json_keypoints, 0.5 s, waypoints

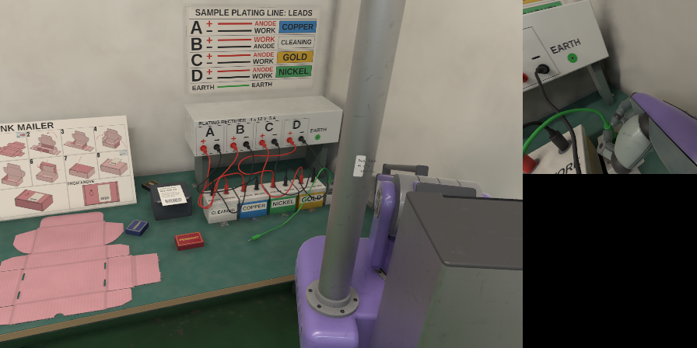R 778 52 54, 30 79 -53, 93 -36 0, 0, tips 21 37 105, 19 57 103, 7 32 70, -8 29 64, -17 31 57. Base. Camera -612 311 819, 88 -1 -47, 2 -100 5
{"arm": {"points": [741.5, -42.5, 118.1, 768.4, 56.0, 54.3, 787.1, 48.8, 54.2], "thumb": [20.6, 36.5, 104.6], "index": [19.2, 56.9, 102.8], "middle": [7.2, 32.0, 70.3], "ring": [-7.6, 28.7, 64.5], "little": [-17.0, 31.0, 56.8]}, "base": [0.0, 0.0, 0.000]}

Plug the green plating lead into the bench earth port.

{"arm": {"points": [741.3, -41.7, 109.5, 768.2, 56.8, 45.6, 787.2, 49.5, 45.6], "thumb": [20.4, 42.2, 100.6], "index": [20.2, 51.4, 100.4], "middle": [7.1, 32.0, 70.9], "ring": [-8.2, 28.8, 63.0], "little": [-16.3, 30.2, 58.3]}, "base": [0.0, 0.1, 0.000]}
